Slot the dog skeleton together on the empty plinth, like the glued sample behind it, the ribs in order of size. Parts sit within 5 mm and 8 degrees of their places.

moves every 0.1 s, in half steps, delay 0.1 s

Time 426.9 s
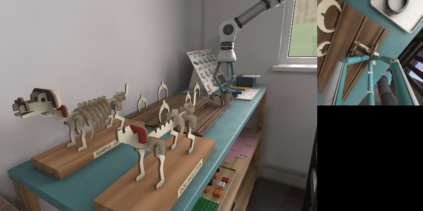C517 R579563511500600500586500448003t500491700i506505700m494505700e654442500

hold
R500496497
hold
hold
R493480490
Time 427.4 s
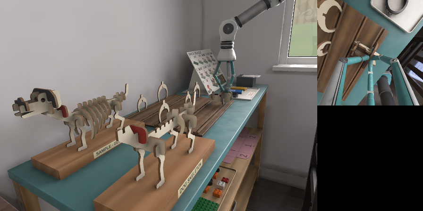C517 R579563511500600500586500448003t500491700i506505700m494505700e654442500

R483460480
R460446457500492500500
R438442434500484500500
R419446413500476500500
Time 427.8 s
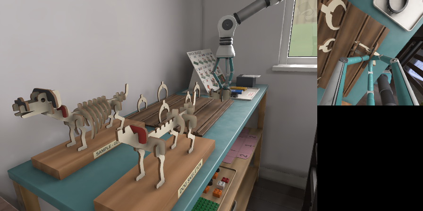C517 R575557508500600499587500450003t500491700i506505700m494505700e654441500

R407452400500472500500e437528525
R404458392500468500500
R404462390500466500500
R406464388500466500500
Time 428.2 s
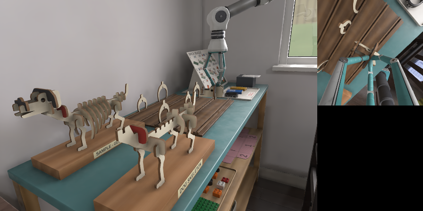C517 R561550492500600500593500464003t500491700i506505700m494505700e646444504

R407466387500466500500
R409466383500466500500
R411464382500466500500
R414464382498466501500
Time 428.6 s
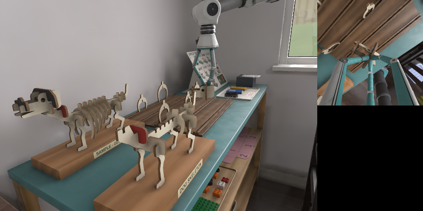C517 R547545475500600500598500482003t500491700i506505700m494505700e629450507

R415464381498466501500
R418466379498464501500
R420464378500464500500
R422464376500466500500e361526472
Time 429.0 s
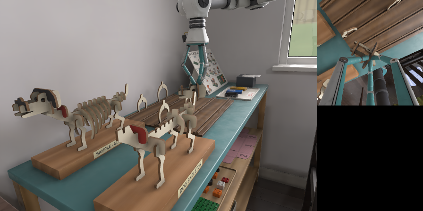C517 R533540456500600499600500501003t500491700i506505700m494505700e608456507

R423464375500466500500e363520465
R425464374498466501500e362512454
R426464373500464503500
R429464373500466503500
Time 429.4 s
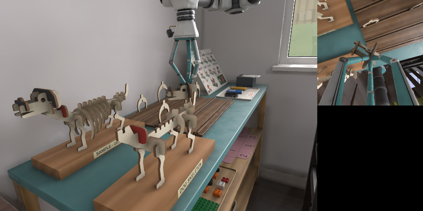C517 R521535436501600499598500520003t500491700i506505700m494505700e585460501

R431464372501466502500
R432464371500466500500
R434464369500464500500
R435464368498464501500
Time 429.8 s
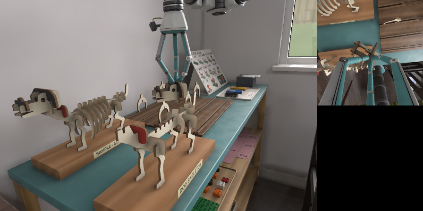C517 R510530416501600499592500538003t500491700i506505700m494505700e563462490

R439466366498466501500
R441466366500466503500
R443466365500466503500
R445466364500466503500
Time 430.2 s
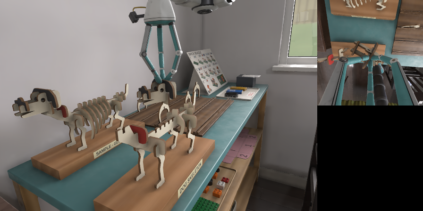C517 R500524395501600499583500555003t500491700i506505700m494505700e545461474

R447464364498466501500
R449464363498466501500
R451466362498466501500
R452466361500466503500
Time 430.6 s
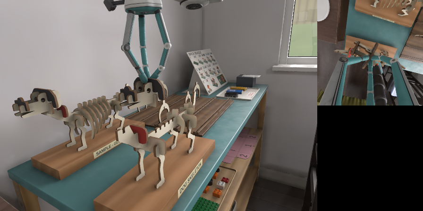C517 R491519374501600499571500570003t500491700i506505700m494505700e533459455

R455470361500466503500
R459480366500470503500
R463492378500476503500
R473512405
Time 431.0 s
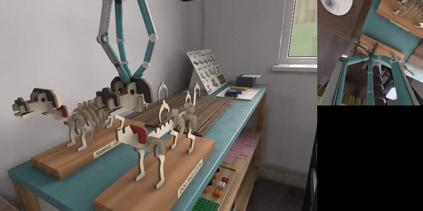C517 R484515352501600499558501582003t500491700i506505700m494505700e525455433

R485524436
R492524466
hold
hold
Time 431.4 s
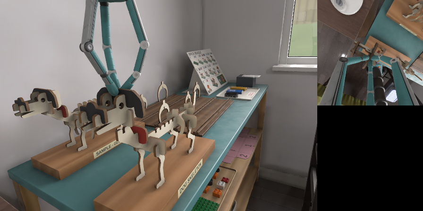C517 R481519342500600499554501584003t500491700i506505700m494505700e523456421

R503500498500500500500
R503498498
hold
hold
hold
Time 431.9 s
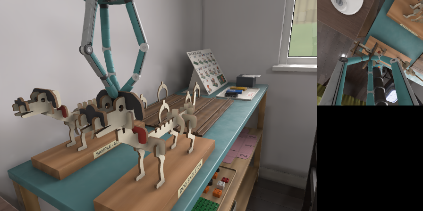C517 R481519342500600499554501584003t500491700i506505700m494505700e523456421

R504498499
R506498501
R507500502
R506502501
R504504499
R503506498
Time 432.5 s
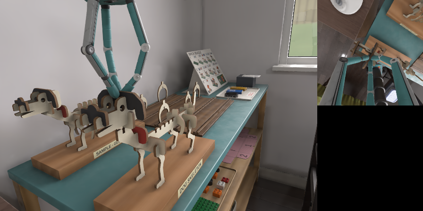C517 R481519342500600499554501584003t500491700i506505700m494505700e523457421

R502508496
R503508498
hold
R503502498
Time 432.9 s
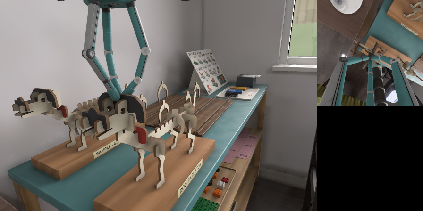C517 R481521342500600499554501584003t500491700i506505700m494505700e523457421

hold
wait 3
R503498498
R505498496
hold
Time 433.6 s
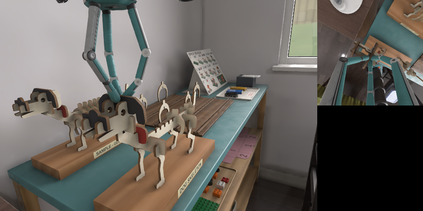C517 R481521342500600499554501584003t500491700i506505700m494505700e523458422

hold
hold
R503502498
R502504499
R502506499
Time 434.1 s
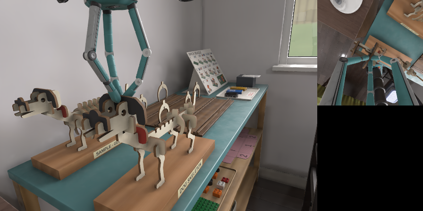C517 R482521342500600499554501584003t500491700i506505700m494505700e523458422

hold
R503504498
hold
hold
